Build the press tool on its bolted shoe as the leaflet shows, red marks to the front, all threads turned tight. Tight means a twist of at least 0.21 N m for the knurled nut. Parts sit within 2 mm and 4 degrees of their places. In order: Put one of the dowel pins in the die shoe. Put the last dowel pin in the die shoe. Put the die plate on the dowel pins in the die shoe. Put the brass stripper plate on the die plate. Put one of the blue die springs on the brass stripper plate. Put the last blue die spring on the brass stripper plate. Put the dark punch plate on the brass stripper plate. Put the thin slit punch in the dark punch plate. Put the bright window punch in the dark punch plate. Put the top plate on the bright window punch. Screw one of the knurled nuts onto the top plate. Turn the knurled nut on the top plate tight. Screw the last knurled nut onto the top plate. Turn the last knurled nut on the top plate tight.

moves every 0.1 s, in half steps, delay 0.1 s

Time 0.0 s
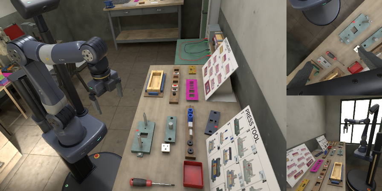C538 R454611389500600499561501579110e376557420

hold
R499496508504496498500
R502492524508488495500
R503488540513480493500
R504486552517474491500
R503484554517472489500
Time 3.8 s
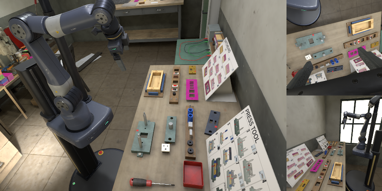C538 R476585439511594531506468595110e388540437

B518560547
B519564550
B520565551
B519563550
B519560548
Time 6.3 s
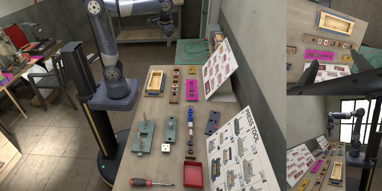C538 R524608509499596526461476589069e441539491

R533586443490482495460
R531588443490484495462
R531588443488484495500
R533588443488482495500
R533588445490482495500
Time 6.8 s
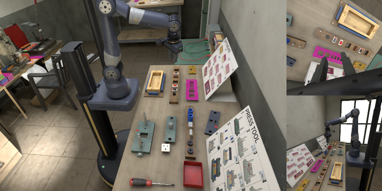C538 R533633493499599517445486582024e457541490

R532584447490484495500
R531586445488482497500
R533584445490482497500
R533586445490482497500
R531584445488484497500
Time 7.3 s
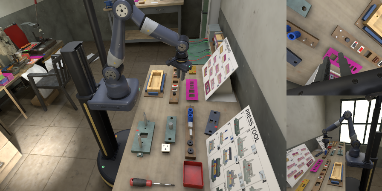C538 R542657479499600507432494573022e477547485

R531586445490484497500
R533588445492486499500
R534582447494490499500
R527566458496494498500
R518546470
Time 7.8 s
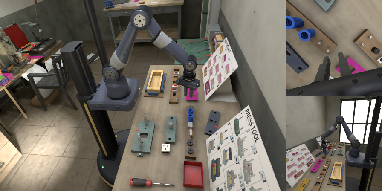C538 R551679465499600501424499565022e495559478

R509524485
hold
hold
R498498500
hold
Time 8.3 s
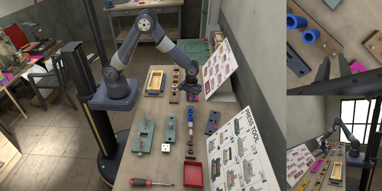C538 R552682463500600500424500565022e498561476

hold
hold
R498498500
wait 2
R500520500
R500540502
R500542502
R500530500
R498516498
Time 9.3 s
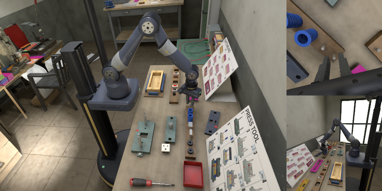C538 R552691463500600500424500565022e502566476

hold
hold
R498498500498502500491
hold
R498498500500500500500
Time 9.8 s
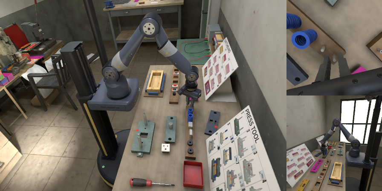C538 R552691463500600499424500565013e503566476

hold
hold
R498500500500500500487
hold
hold
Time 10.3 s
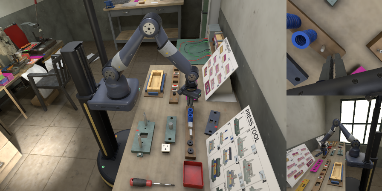C538 R552691463500600500424500565007e503566476

hold
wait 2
R498476500
R496450498
R479430490
R458424477
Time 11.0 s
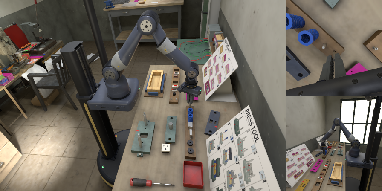C538 R551682462500600500424500565007e497560477

R437434469
R423446462500500500500
R416454459
R412460457500500500500
R412468457
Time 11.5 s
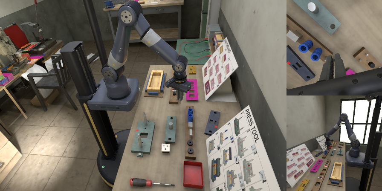C538 R530668453501600500424500565007e476548475

R410470455
R410470455
R412470455
R414472455
R412472455498500500500
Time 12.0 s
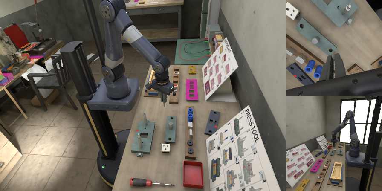C538 R506660441501600500424500565007e458542477

R412472455
R412472455
R424480460
R437492467
R456524478
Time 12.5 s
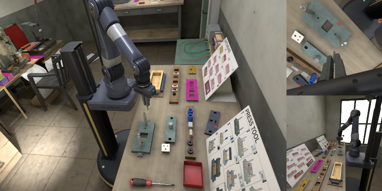C538 R484654430501600500424501565007e447540482

R477554488
R491562493
R496552496
R498528500
hold
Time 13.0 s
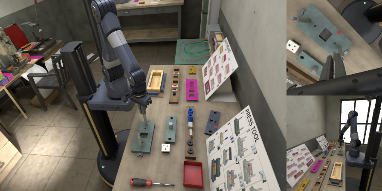C538 R481667429500600499424501565007e452542472

hold
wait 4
R502500498
hold
hold
hold
